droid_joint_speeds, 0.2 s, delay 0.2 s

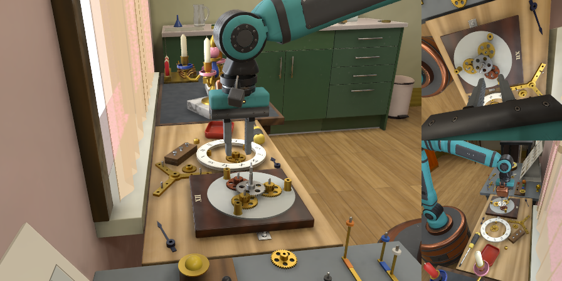R joints -23 7 100 0 73 92, 667 254 120, 0 0 -100, 93 36 0, 29. Camera 548 897 417, 24 -89 -39, -97 -25 -3

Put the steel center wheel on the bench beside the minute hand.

[-0.01, 0.04, 0.15, 0.00, -0.19, 0.01, 0.74]
